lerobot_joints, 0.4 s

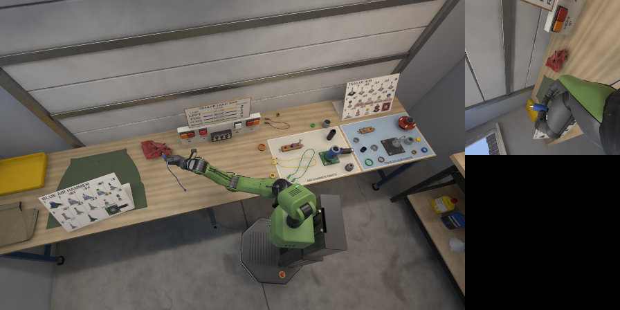R joints 49 16 100 -79 154, 721 -312 406, 98 10 19, 22 -57 -79, 3, tips 18 34 106, 19 58 108, 7 45 62, -10 44 55. Torso joints 647. Base. Camera 308 261 1600, 3 -46 -89, -100 -6 0
{"j1.pos": 48.6, "j2.pos": 16.4, "j3.pos": 99.8, "j4.pos": -78.7, "j5.pos": 153.5, "grip.pos": 3, "thumb_x.pos": 18.1, "thumb_y.pos": 33.8, "thumb_z.pos": 106.0, "index_x.pos": 19.3, "index_y.pos": 57.7, "index_z.pos": 107.8, "middle_x.pos": 6.7, "middle_y.pos": 45.1, "middle_z.pos": 62.0, "ring_x.pos": -10.1, "ring_y.pos": 43.9, "ring_z.pos": 55.0, "t1.pos": 647.5, "forward.pos": 0.0, "left.pos": 0.0, "turn_left.pos": 0.0}

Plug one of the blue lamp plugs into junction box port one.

{"j1.pos": 42.2, "j2.pos": 20.4, "j3.pos": 110.0, "j4.pos": -86.1, "j5.pos": 153.4, "grip.pos": 0, "thumb_x.pos": 19.6, "thumb_y.pos": 40.8, "thumb_z.pos": 102.1, "index_x.pos": 20.4, "index_y.pos": 49.2, "index_z.pos": 103.0, "middle_x.pos": 6.6, "middle_y.pos": 45.2, "middle_z.pos": 61.9, "ring_x.pos": -10.1, "ring_y.pos": 42.9, "ring_z.pos": 56.0, "t1.pos": 647.5, "forward.pos": 0.0, "left.pos": 0.0, "turn_left.pos": 0.0}
